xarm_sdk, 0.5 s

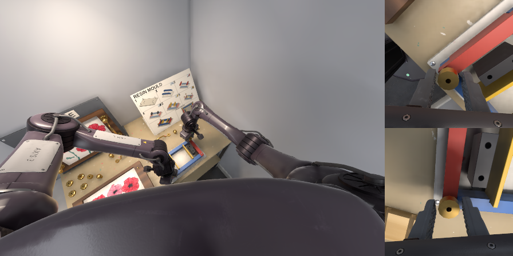R 488 -38 61, 0 0 -100, -66 75 0, 34. L 273 90 61, 0 0 -100, 97 -25 0, 34. Base. Camera 124 -8 791, 51 -7 -86, -13 -99 0
right.set_servo_cartesian([487.6, -38.3, 61.0, -179.9, 0.0, -138.8])
right.set_gripper_position(265)
left.set_servo_cartesian([273.1, 90.0, 61.4, -179.9, 0.2, 75.3])
left.set_gripper_position(265)
base.move(0.0, 0.0, 0.0)

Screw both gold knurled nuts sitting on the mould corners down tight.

right.set_servo_cartesian([486.7, -38.7, 60.9, -179.9, 0.0, -75.7])
left.set_servo_cartesian([272.7, 90.5, 61.5, -179.7, 0.1, 138.3])
base.move(-0.1, 0.0, 0.0)
